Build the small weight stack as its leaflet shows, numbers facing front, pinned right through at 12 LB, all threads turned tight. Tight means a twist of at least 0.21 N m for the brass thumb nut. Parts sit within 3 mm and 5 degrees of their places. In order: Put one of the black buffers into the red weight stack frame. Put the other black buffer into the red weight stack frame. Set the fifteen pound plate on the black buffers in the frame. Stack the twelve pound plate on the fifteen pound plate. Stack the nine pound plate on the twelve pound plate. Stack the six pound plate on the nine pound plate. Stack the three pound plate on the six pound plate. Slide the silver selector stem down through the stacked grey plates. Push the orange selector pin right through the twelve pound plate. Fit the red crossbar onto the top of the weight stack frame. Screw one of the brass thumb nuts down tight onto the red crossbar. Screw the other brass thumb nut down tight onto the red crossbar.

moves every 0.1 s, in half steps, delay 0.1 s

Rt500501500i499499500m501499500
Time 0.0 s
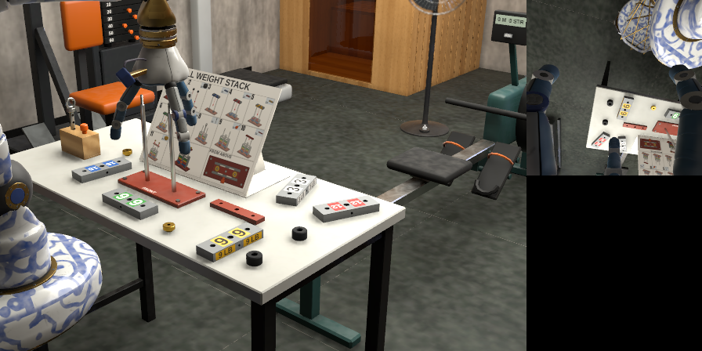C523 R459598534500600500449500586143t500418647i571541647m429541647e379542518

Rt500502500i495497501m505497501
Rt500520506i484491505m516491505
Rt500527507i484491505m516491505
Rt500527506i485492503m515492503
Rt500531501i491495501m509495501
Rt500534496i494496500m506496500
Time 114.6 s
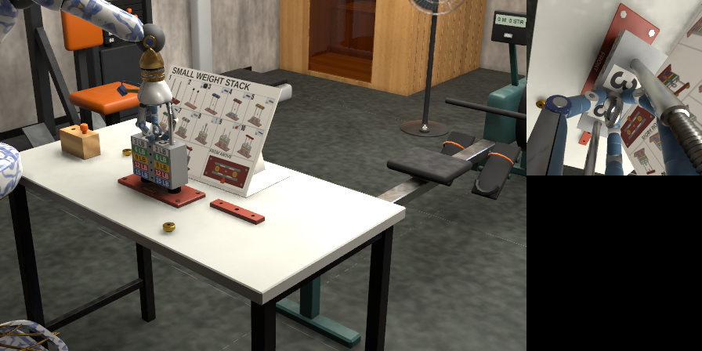C523 R433653688502600501571498571023t500480646i517510646m484509646e357559680

Rt500490500i509505500m491506500
Rt500488501i511506501m489507501
Rt500488501i511507501m488507501
R500498500i507504502m493504501
R500472500t500498500i502501500m499500500
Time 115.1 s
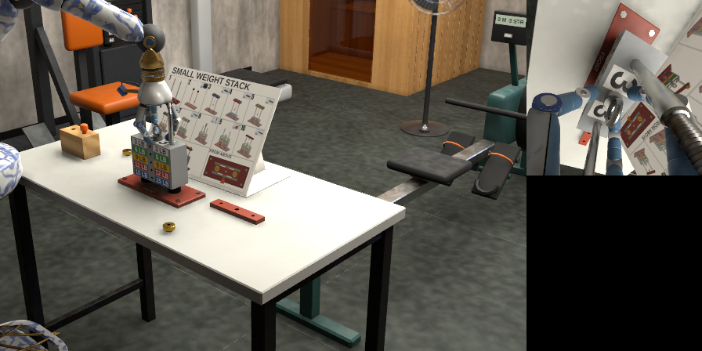C523 R433653688502600501571498571044t500468646i525514646m475515646e357559680

R500440500t500510498i490494497m511493497
R500408500t500518495i479488491m521487491
R500388502498500502500t500520493i476486488m524486488
R495380507499504504500t500497502i506503503m494504503
R483386518499508504500
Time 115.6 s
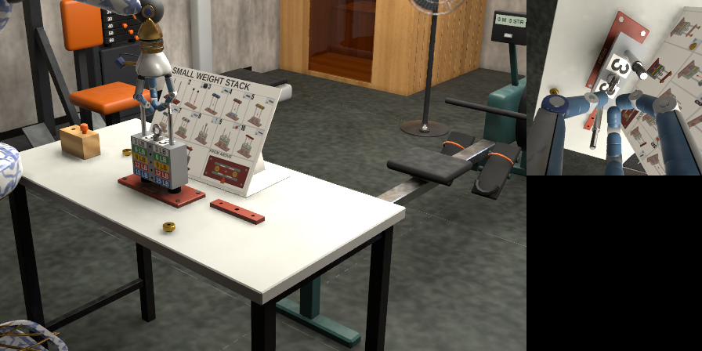C523 R432629688501600500571499570007t500484641i508504639m492504639e351555681

R456424545497520505500t500489505
R428464573495532505500
R417500585493536505500
R417524585493538505500
R418544583494538503500
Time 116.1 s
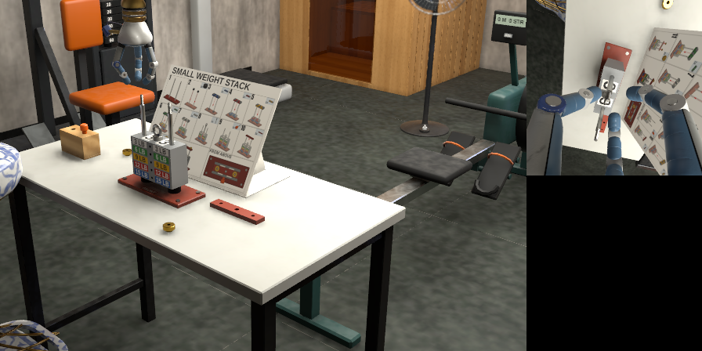C523 R417620704498600496586504551038t500473647i523513646m477513646e341549686

R422556580494536503500
R423560578494534503500
R425562577494534503500
R425562577494534503500
R425562576494534501500
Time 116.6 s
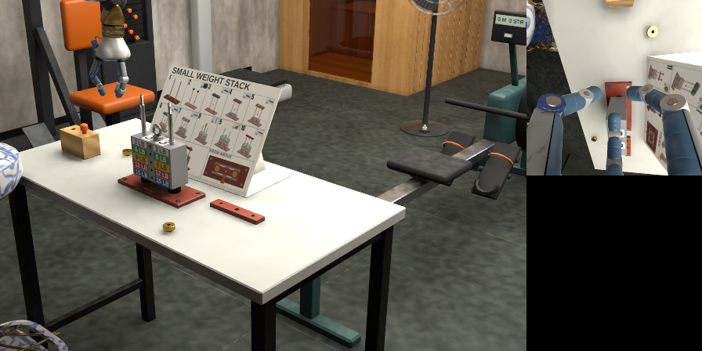C523 R396636726493599492598508520038t500473647i523513646m477513646e333547692

R425562576494534501500
R425562576494532501500
R429562575494532501500
R432558570494532499500e510516541
R445546555496526499500
